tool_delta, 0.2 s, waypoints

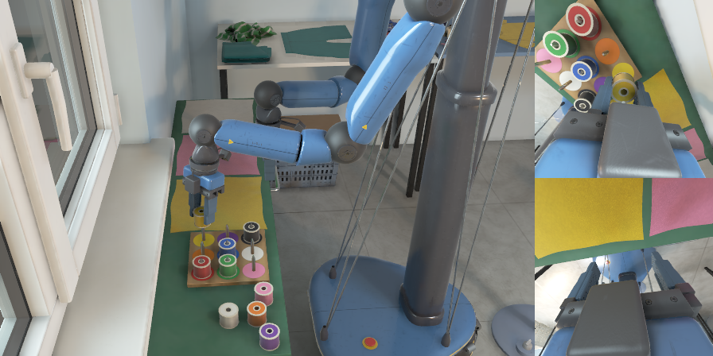R 0 866 1368, 0 100 0, -7 0 100, 94. L -163 841 1107, -9 99 -11, -75 0 66, 40. Base. Camera 1682, 0 55 83, 100 0 0

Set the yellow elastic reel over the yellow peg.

R500500500 L499499505500500500497 B500500500
